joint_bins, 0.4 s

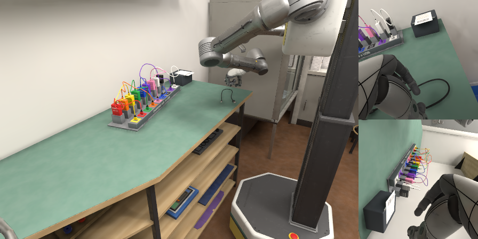R joints -6 62 -4 115 106 -30 -117, 582 -404 1011, 89 7 -45, -3 99 10, 11, tips 15 31 134, 17 69 135, 7 47 80, -11 43 71. L joints 64 -1 -109 104 18 -95 149, 385 -206 873, 5 -27 -96, -98 -18 0, 7, tips 17 -34 122, 19 -67 124, 7 -47 81, -11 -43 71. Torso joints 847. Base. Camera 59 1103 1373, 42 -77 -48, -89 -45 -4

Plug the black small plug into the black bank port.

128 128 128 128 128 128 128 26 128 128 128 128 128 128 128 128 128 128 128 128 128 128 127 127 127 130 129 17 128 128 128 128 128 128 128 128 128 128 128 128 128 128 128 128
